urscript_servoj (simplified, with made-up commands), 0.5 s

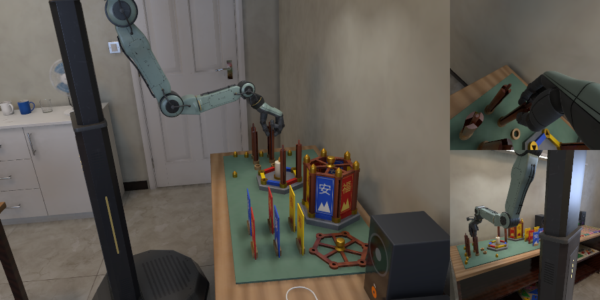R joints 8 15 85 -3 -63 5, 683 -74 165, 0 0 -100, 98 -21 0, 15, tips 20 37 148, 31 72 150, 8 70 150, -13 49 75. Torso joints 803. Base. Camera -174 -1520 774, 36 85 -38, 91 -41 -7
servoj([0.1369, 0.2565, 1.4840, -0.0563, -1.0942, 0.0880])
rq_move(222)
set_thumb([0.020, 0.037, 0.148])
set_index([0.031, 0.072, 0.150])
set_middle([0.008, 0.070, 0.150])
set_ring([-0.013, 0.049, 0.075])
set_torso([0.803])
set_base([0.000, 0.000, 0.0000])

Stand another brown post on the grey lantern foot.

servoj([0.1425, 0.2647, 1.6008, -0.0494, -1.2188, 0.0749])
rq_move(255)
set_thumb([0.021, 0.054, 0.143])
set_index([0.029, 0.063, 0.147])
set_middle([0.008, 0.063, 0.147])
set_ring([-0.013, 0.050, 0.069])
